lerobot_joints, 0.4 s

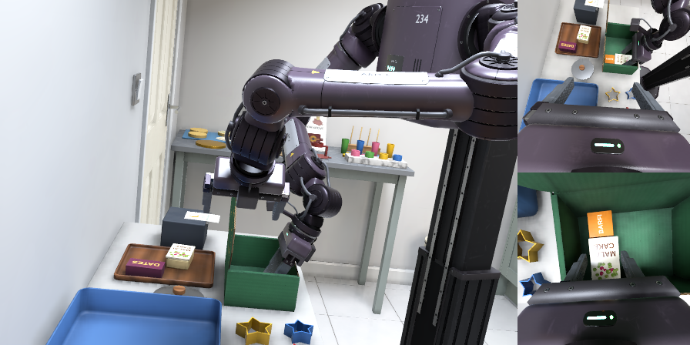R joints 32 28 -90 98 -31 -75 135, 347 -54 44, 40 -13 -91, -30 -95 0, 63. L joints 66 43 -75 81 -71 23 19, 492 103 258, -19 -64 -74, -96 29 -1, 110. Torso joints 925. Base. Camera 816 956 547, -37 -90 -23, -93 35 12
{"right_j1.pos": 32.0, "right_j2.pos": 28.2, "right_j3.pos": -89.7, "right_j4.pos": 97.8, "right_j5.pos": -31.0, "right_j6.pos": -74.8, "right_j7.pos": 135.0, "right_grip.pos": 57, "left_j1.pos": 65.9, "left_j2.pos": 43.1, "left_j3.pos": -75.2, "left_j4.pos": 81.0, "left_j5.pos": -71.3, "left_j6.pos": 23.0, "left_j7.pos": 18.8, "left_grip.pos": 100, "t1.pos": 924.7, "forward.pos": 0.0, "left.pos": 0.0, "turn_left.pos": 0.0}

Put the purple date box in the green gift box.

{"right_j1.pos": 19.4, "right_j2.pos": 33.0, "right_j3.pos": -70.5, "right_j4.pos": 112.9, "right_j5.pos": -41.5, "right_j6.pos": -84.7, "right_j7.pos": 129.4, "right_grip.pos": 57, "left_j1.pos": 65.9, "left_j2.pos": 43.1, "left_j3.pos": -75.2, "left_j4.pos": 81.1, "left_j5.pos": -71.3, "left_j6.pos": 22.9, "left_j7.pos": 18.9, "left_grip.pos": 100, "t1.pos": 924.7, "forward.pos": 0.1, "left.pos": 0.0, "turn_left.pos": 0.0}
